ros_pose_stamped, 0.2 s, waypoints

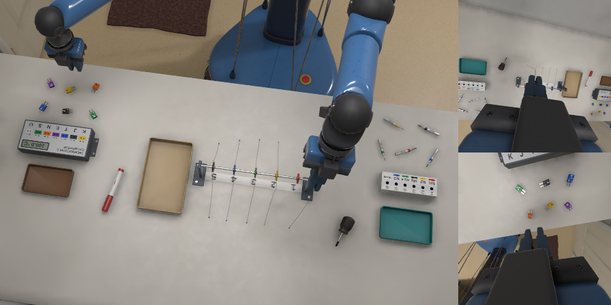R 559 -532 942, 0 0 -100, 12 -99 0, 13. L 800 176 1198, 37 -6 -93, 8 -99 10, 3. Camera 1125 58 2278, -30 -7 -95, -26 97 1
right_pose: {position: {x: 0.5591, y: -0.5324, z: 0.9423}, orientation: {x: -0.998, y: -0.058, z: -0.001, w: 0.001}}
right_gripper: {position: 0.0127}
left_pose: {position: {x: 0.8002, y: 0.1761, z: 1.1978}, orientation: {x: 0.980, y: 0.049, z: 0.188, w: 0.041}}
left_gripper: {position: 0.0027}

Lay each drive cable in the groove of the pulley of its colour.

right_pose: {position: {x: 0.5588, y: -0.5326, z: 0.9424}, orientation: {x: -0.998, y: -0.058, z: -0.001, w: 0.001}}
left_pose: {position: {x: 0.7955, y: 0.1757, z: 1.1741}, orientation: {x: 0.982, y: 0.049, z: 0.179, w: 0.042}}
left_gripper: {position: 0.0045}
